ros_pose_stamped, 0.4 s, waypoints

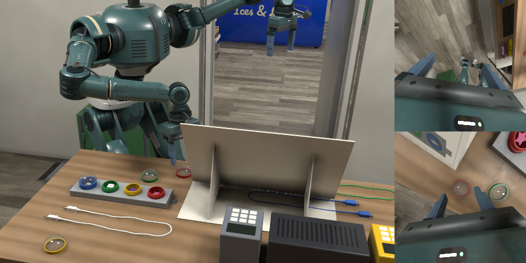R 516 -190 837, 15 -4 -99, -19 -98 1, 64. L 500 290 1095, 0 0 -100, 0 -100 0, 110. Base. Camera 1387 -963 1492, -65 62 -43, 69 73 1
right_pose: {position: {x: 0.5157, y: -0.1898, z: 0.8369}, orientation: {x: 0.993, y: -0.095, z: 0.074, w: 0.011}}
right_gripper: {position: 0.0641}
left_pose: {position: {x: 0.4996, y: 0.2900, z: 1.0949}, orientation: {x: -1.000, y: -0.001, z: 0.000, w: 0.000}}
left_gripper: {position: 0.1100}
base: {forward: 0.0000, left: 0.0000, turn_left: 0.000}

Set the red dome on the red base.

right_pose: {position: {x: 0.5158, y: -0.1900, z: 0.7976}, orientation: {x: 0.993, y: -0.095, z: 0.074, w: 0.011}}
left_pose: {position: {x: 0.4996, y: 0.2901, z: 1.0949}, orientation: {x: -1.000, y: -0.001, z: 0.000, w: 0.000}}
base: {forward: 0.0002, left: 0.0000, turn_left: 0.000}
